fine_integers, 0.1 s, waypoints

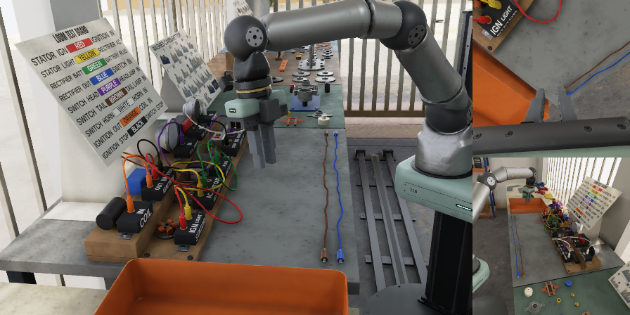R 675 -39 176, 0 17 -99, -100 -1 0, 19. Base. Camera 1241 560 527, -59 -71 -39, -75 65 -5
67494,-3936,17634,-21385,21243,1808,1922,0,0,0

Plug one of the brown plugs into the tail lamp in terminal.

65244,-1658,16397,-18414,22162,2953,1922,6,14,-7
